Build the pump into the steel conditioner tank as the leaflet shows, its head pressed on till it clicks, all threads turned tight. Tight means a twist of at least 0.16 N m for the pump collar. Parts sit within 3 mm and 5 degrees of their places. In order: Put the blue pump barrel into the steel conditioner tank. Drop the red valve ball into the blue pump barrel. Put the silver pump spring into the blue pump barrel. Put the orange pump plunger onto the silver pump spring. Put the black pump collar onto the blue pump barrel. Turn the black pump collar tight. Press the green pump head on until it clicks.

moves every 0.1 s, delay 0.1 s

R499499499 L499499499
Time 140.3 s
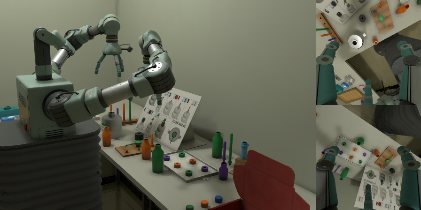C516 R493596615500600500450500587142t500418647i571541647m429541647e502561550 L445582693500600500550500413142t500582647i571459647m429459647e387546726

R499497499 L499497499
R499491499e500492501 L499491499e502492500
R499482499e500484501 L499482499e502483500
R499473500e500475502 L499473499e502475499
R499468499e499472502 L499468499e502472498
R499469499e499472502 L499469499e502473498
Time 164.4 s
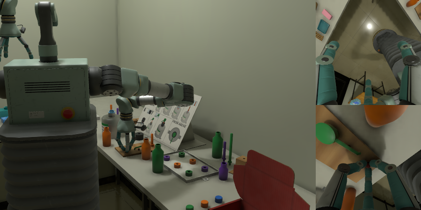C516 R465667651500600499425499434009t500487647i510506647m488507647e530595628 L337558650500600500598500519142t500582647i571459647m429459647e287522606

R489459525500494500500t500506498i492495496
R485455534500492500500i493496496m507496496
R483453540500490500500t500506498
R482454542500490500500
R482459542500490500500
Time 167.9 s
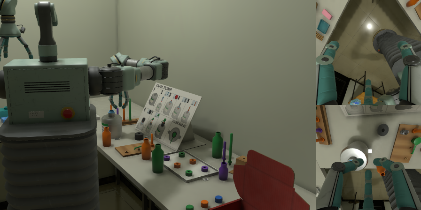C516 R453631706500600500506500400028t500478646i519511646m481511646e502572658 L337558650500600500598500519142t500582647i571459647m429459647e287522605

R548521464500463500500
R547523465500463500500
R546525466499464500500
R544527468499465500500
R541526469500468500500
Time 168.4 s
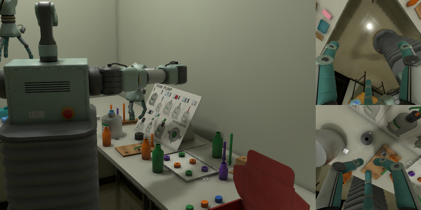C516 R475642690500600500560500420028t500478646i519511646m481511646e523575642 L337558650500600500598500519142t500582647i571459647m429459647e287522605

R533521475500474500500
R524514482500481500500
R513507490500489500500
hold
hold
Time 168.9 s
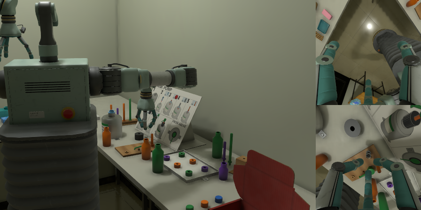C516 R487650682499600500583500444028t500478646i519511646m481511646e533576630 L337558650500600500598500519142t500582647i571459647m429459647e287522605

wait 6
R499498499
hold
R499498499
hold
hold
R499506499
R499515499
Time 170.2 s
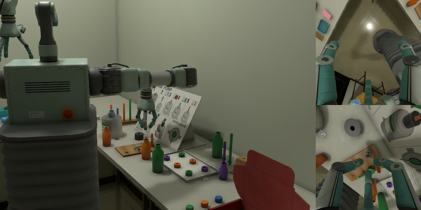C516 R487650682500600500583500444028t500478646i519511646m481511646e533576630 L337558650500600500598500519142t500582647i571459647m429459647e287522606

R500526499
R501531500
R501530500
R500523499
R499512499
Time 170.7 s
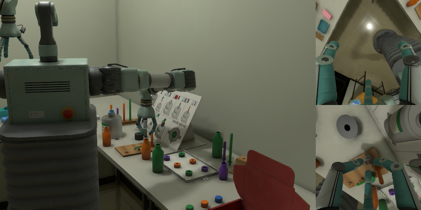C516 R487663682500600499583500444028t500478646i519511646m481511646e531582631 L337558650500600500598500519142t500582647i571459647m429459647e287522605

hold
hold
hold
Rt500505500i496498500m504498500
hold
R499499500t500505500i496498500m504498500
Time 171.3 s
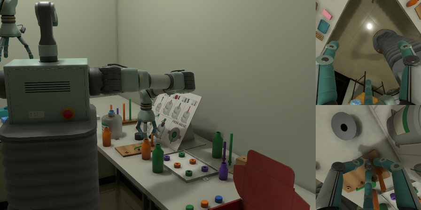C516 R487665682500600500583500444025t500480647i518510647m482510647e531582632 L337558650500600500598500519142t500582647i571459647m429459647e287522605

Rt500505500i496497500m504498500
Rt500505500i496498500m504498500
R499497499t500505500i496497500m504498500
R500490498t500501499i498499499m502499499
R499481499t500504497i494496496m506496496
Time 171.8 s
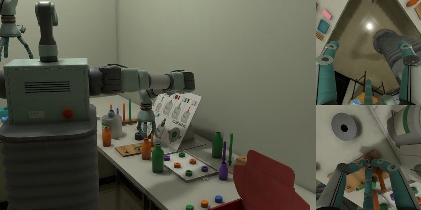C516 R487665682500600500583500444015t500486647i514508647m486508647e531582632 L337558650500600500598500519142t500582647i571459647m429459647e287522605

R497471501t500507496i490494494m510494494
R491464504t500509496i489494494m511494494
R481460511t500508496i490494495
R471458518
R464457524e475485532
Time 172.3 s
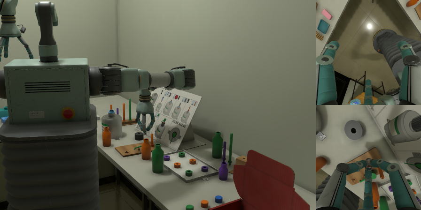C516 R485653684499600500583500444013t500487646i513508646m487508646e530578633 L337558650500600500598500519142t500582647i571459647m429459647e287522605

R461457526e470480536
R461458526e468479533
R461460525e466484533
R459466526e462487533
R456476528
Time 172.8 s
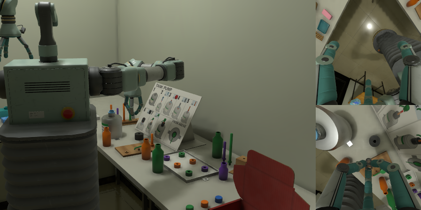C516 R468634696500600500583500444013t500487646i513508646m487508646e518570647 L337558650500600500598500519142t500582647i571459647m429459647e287522606

R452482531
R451485533
R454486530
R460489526
R472497518
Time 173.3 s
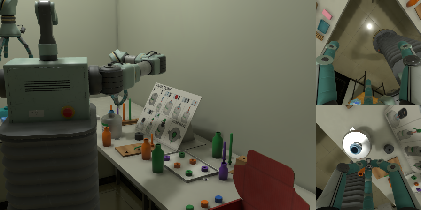C516 R447626711500600499583500444013t500487646i513508646m487508646e497566661 L337558650500600500598500519142t500582647i571459647m429459647e287522606

R483505510
R493507504
hold
hold
hold
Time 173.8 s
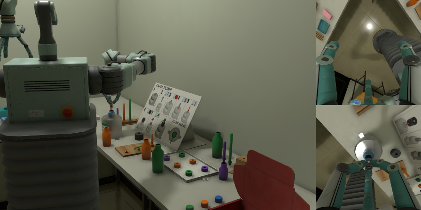C516 R439627716500600500583500444013t500487646i513508646m487508646e488566665 L337558650500600500598500519142t500582647i571459647m429459647e287522606

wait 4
R501499498
Rt500507497i491493495
hold
hold
R500504498
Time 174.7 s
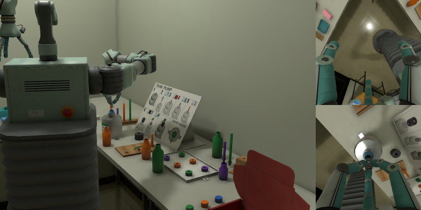C516 R439627716500600500583500444013t500486646i513507646m487507646e488566665 L337558650500600500598500519142t500582647i571459647m429459647e287522606

R499510498
R500514498
R500514499
R500514499
R500514499
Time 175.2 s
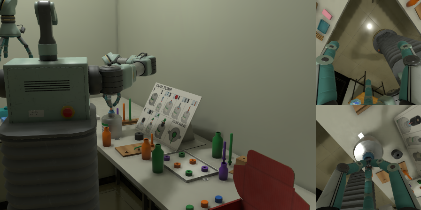C516 R439631716500600500583500444013t500486646i513507646m487507646e488569665 L337558650500600500598500519142t500582647i571459647m429459647e287522606

R500510498
hold
hold
hold
Rt500504498i495497497m505497497
R500499499t500500501i499500500m501500500
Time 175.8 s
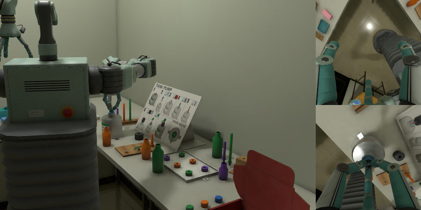C516 R439636716500600500583500444013t500486646i513507646m487507646e488571665 L337558650500600500598500519142t500582647i571459647m429459647e287522606

Rt500498500i501501500m499501500
Rt500497500i502501500m498501500
Rt500496499i503502500m497502500
R500497498i503502500m497502500
R501490498t500497500
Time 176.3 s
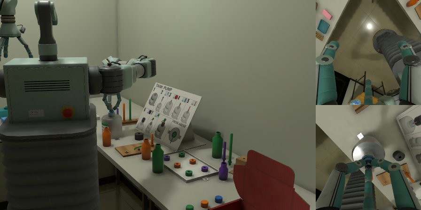C516 R439636716500600500583500444019t500483646i515509646m485509646e488571665 L337558650500600500598500519142t500582647i571459647m429459647e287522606

R503482497t500499500i501500500m499500500
R509477492i499500500
R516478486i499500500
R527487478
R535498472
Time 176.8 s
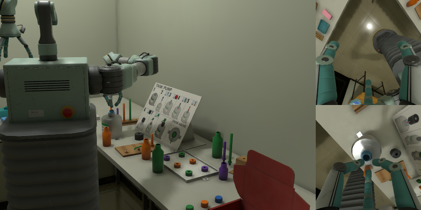C516 R441629714500600500583500444023t500480646i517510646m483510646e492567664 L337558650500600500598500519142t500582647i571459647m429459647e287522606

R542508466
R545513463
R547514461
R548514461
R548514461
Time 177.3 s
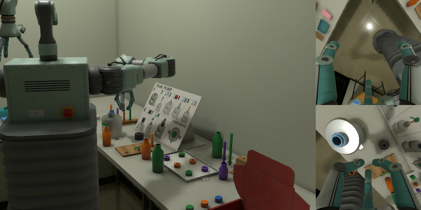C516 R460632699500600500583500444023t500480646i517510646m483510646e512569652 L337558650500600500598500519142t500582647i571459647m429459647e287522606

R547514461
R546517462
R545520463
R544522464
R541521466
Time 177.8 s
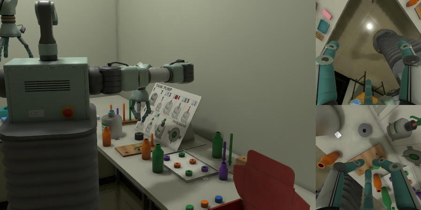C516 R481640682499600500583501444023t500480646i517510646m483510646e531572632 L337558650500600500598500519142t500582647i571459647m429459647e287522606

R532517473
R523512480
R512506489
hold
hold
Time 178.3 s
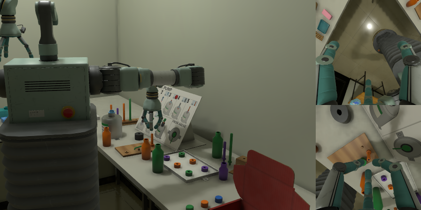C516 R495648671499600500583500444023t500480646i517510646m483510646e539573618 L337558650500600500598500519142t500582647i571459647m429459647e287522606

hold
hold
hold
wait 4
R499504499
R499510499
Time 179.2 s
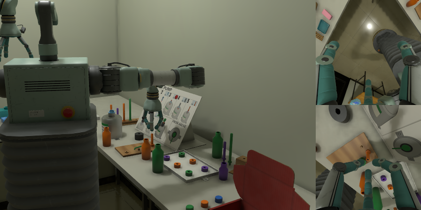C516 R496648671500600500583500444023t500480646i517510646m483510646e539573618 L337558650500600500598500519142t500582647i571459647m429459647e287522606

R499516499
R499519499
R499519499
R499515499
R499508499
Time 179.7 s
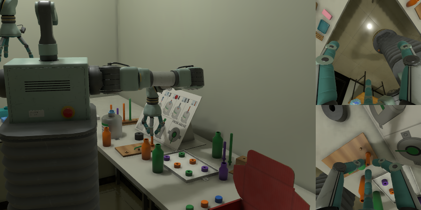C516 R495655671500600500583500444023t500480646i517510646m483510646e539575619 L337558650500600500598500519142t500582647i571459647m429459647e287522606

R500503499
hold
hold
R499498499
Rt500503500i497498500m503499500
Rt500504500i496498500m504498500
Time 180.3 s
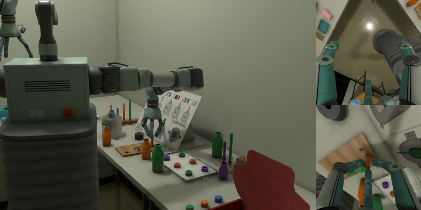C516 R495658671500600500583500444023t500480646i517510646m483510646e538576620 L337558650500600500598500519142t500582647i571459647m429459647e287522606

R498498500i496498500
Rt500504500i496497500m504498500
Rt500504500i496497500m504498500
Rt500504500i496497500m504498500
Rt500504500i496498500m504498500
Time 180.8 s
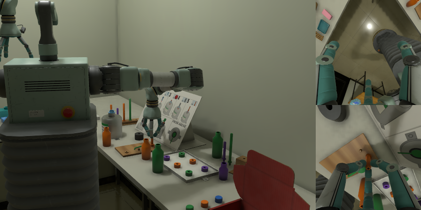C516 R495658671500600500583500444010t500487646i511506647m488507647e538576620 L337558650500600500598500519142t500582647i571459647m429459647e287522606

Rt500501499i497499498m502499498
R500497498t500506497i491495495m508495495
R500491498t500510494i486492490m514492491
R499482499t500512494i484491490m516491491
R496472502
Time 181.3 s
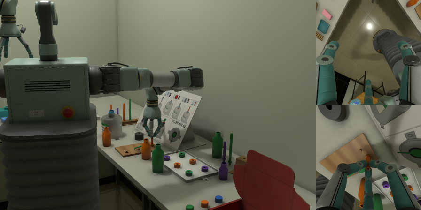C516 R495657671500600500583500444007t500488646i509505646m489506646e538576620 L337558650500600500598500519142t500582647i571459647m429459647e287522606

R492464504i486492491
R483460511
R474459519
R468459524
R465458527
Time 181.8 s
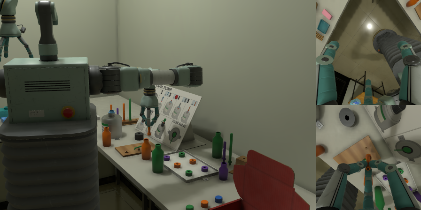C516 R490642675499600500583500444006t500488646i509505646m490506646e537573623 L337558649500600500598500519142t500582647i571459647m429459647e287522606

R464458526
R464460526
R463469527
R461478529e463486539
R457487532
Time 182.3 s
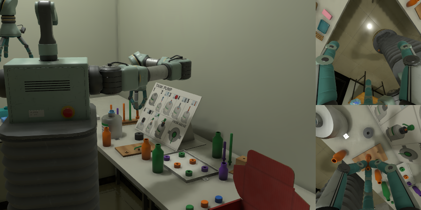C516 R473624689500600500583500444006t500488646i509505646m490506646e522566643 L337558650500600500598500519142t500582647i571459647m429459647e287522606

R454491535
R452493536
R452493536
R453493535
R456493533
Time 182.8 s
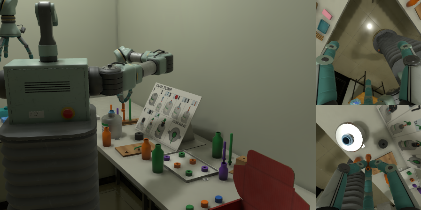C516 R452621706500600499583500444006t500488646i509505646m490506646e501563659 L337558650500600500598500519142t500582647i571459647m429459647e287522605

R465495526
R475497518
R487498509
hold
hold
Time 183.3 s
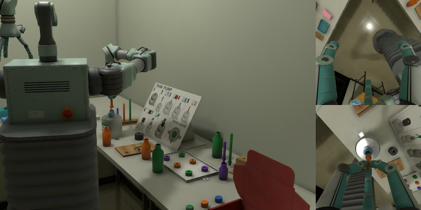C516 R439619716500600499583500444006t500488646i509505646m490506646e488562665 L337558650500600500598500519142t500582647i571459647m429459647e287522605

hold
hold
hold
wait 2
R501499498t500511494m514491491
hold
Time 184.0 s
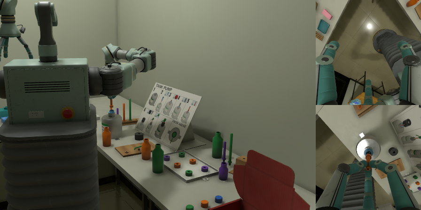C516 R439619716500600500583500444006t500488646i509505646m490506646e488562665 L337558650500600500598500519142t500582647i571459647m429459647e287522605

hold
hold
R501504500499500501500
R502510501499500502500
R502513500
R501513499i487491492
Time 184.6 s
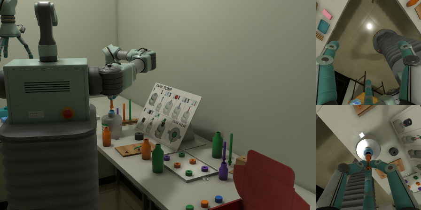C516 R439621716499600499583501444006t500488646i509505646m490506646e488563665 L337558650500600500598500519142t500582647i571459647m429459647e287522605

R500513499
R500515498
R500517498
R500516499
R501510499
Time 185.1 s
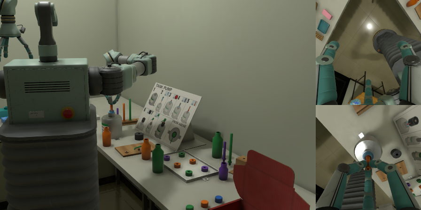C516 R439629716498600499583501444006t500488646i509505646m490506646e489569665 L337558650500600500598500519142t500582647i571459647m429459647e287522605

R501504499
hold
hold
hold
hold
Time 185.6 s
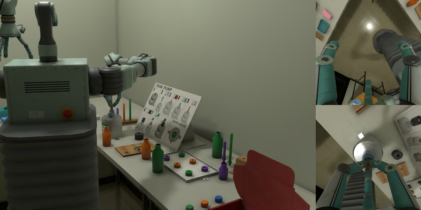C516 R440631716498600499583501444006t500488646i509505646m490506646e489569665 L337558650500600500598500519142t500582647i571459647m429459647e287522605

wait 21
Rt500512494i487492492m514490491
hold
Rt500507497i492496496m508494496
Rt500501500i499499500m501500500
Rt500499500i501501500m499501500
Rt500497500i502501500m498501500
R500496499t500496499i503502499m497502499
R500488499t500495500i506503500m496502500
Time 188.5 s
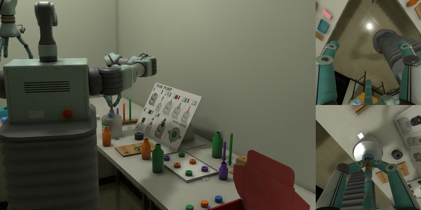C516 R440631716498600499583501444012t500485646i511506646m487507646e489569665 L337558650500600500598500519142t500582647i571459647m429459647e287522605

R501477498500498501500i505503500m496502500
R504467497500496500500
R511465494500492500500t500493500i507504500m493504500
R520470491500486500500t500485500i513508500m487508500
R528484489501481500500t500482500i516510500m484509500
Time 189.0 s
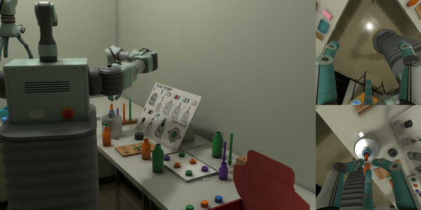C516 R442620716498600499586501450026t500478646i518510646m482510646e490563664 L337558650500600500598500519142t500582647i571459647m429459647e287522605

R532499488501478500500
R533515487501477500500
R534530487500477499500
R533541487500477499500
R531547487500478499500
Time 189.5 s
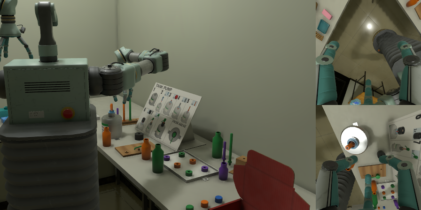C516 R458627710499600499599501486059t500462646i533519646m467518646e505565657 L337558650500600500598500519142t500582647i571459647m429459647e287522605

R530549487501479500500
R529550488501479500500
R529550488501480500500
R528548489500481499500
R525542490500483499500
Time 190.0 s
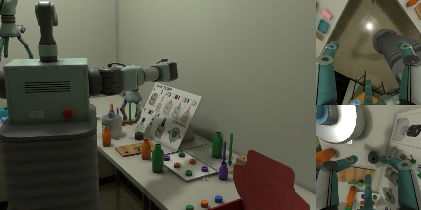C516 R472650705500600499598501518059t500462646i533519646m467518646e514575650 L337558650500600500598500519142t500582647i571459647m429459647e287522605

R518531492501487500500
R512520494501491500500
hold
hold
hold
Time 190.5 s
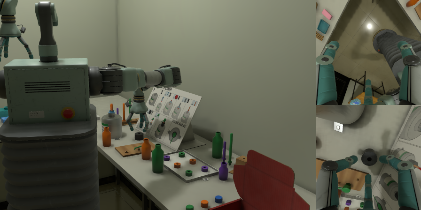C516 R477660703500600500595500532059t500462646i533519646m467518646e516579648 L337558650500600500598500519142t500582647i571459647m429459647e287522605

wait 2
R499498499
hold
R499498499
hold
R499498499
R499498499
hold
R499501499
R500506500
R500513501
R501518501
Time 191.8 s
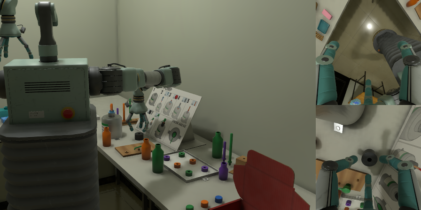C516 R477661703500600500595500531059t500462646i533519646m467518646e516580648 L337558650500600500598500519142t500582647i571459647m429459647e287522605

R500520501
R500518500
R500513499
R500507498
hold
